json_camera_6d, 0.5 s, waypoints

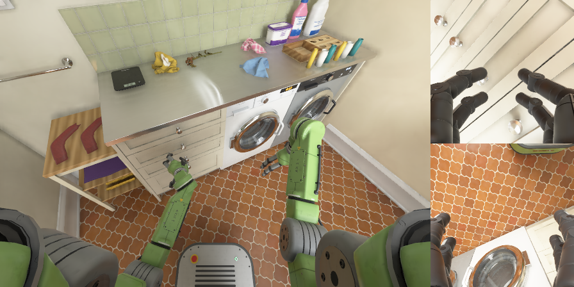R 283 116 705, -1 61 79, -100 -1 -1, 126, tips 18 -74 147, 18 74 147, -18 74 147, -18 -74 147. L -213 87 853, -38 -30 87, -78 -39 -48, 38, tips 18 27 146, 18 -27 147, -18 -27 147, -18 27 147. Base. Head 0 53. Camera 840, 0 -60 -80
{"right": {"position": [0.283, 0.116, 0.705], "rotation": [0.000, 0.793, -0.609, -1.000, -0.005, -0.007], "gripper": 0.126, "thumb": [0.018, -0.074, 0.147], "index": [0.018, 0.074, 0.147], "middle": [-0.018, 0.074, 0.147], "ring": [-0.018, -0.074, 0.147]}, "left": {"position": [-0.213, 0.087, 0.853], "rotation": [-0.488, 0.869, 0.086, -0.784, -0.393, -0.481], "gripper": 0.038, "thumb": [0.018, 0.027, 0.146], "index": [0.018, -0.027, 0.147], "middle": [-0.018, -0.027, 0.147], "ring": [-0.018, 0.027, 0.147]}, "base": [0.000, 0.000, 0.000], "head": [0.000, 0.921]}

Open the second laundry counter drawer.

{"right": {"position": [0.283, 0.116, 0.705], "rotation": [0.000, 0.793, -0.609, -1.000, -0.006, -0.008], "gripper": 0.126, "thumb": [0.018, -0.074, 0.147], "index": [0.018, 0.074, 0.147], "middle": [-0.018, 0.074, 0.147], "ring": [-0.018, -0.074, 0.147]}, "left": {"position": [-0.158, 0.085, 0.888], "rotation": [-0.868, 0.470, -0.160, -0.251, -0.694, -0.675], "gripper": 0.038, "thumb": [0.018, 0.027, 0.146], "index": [0.018, -0.027, 0.147], "middle": [-0.018, -0.027, 0.147], "ring": [-0.018, 0.027, 0.147]}, "base": [0.000, 0.000, 0.000], "head": [0.001, 0.921]}
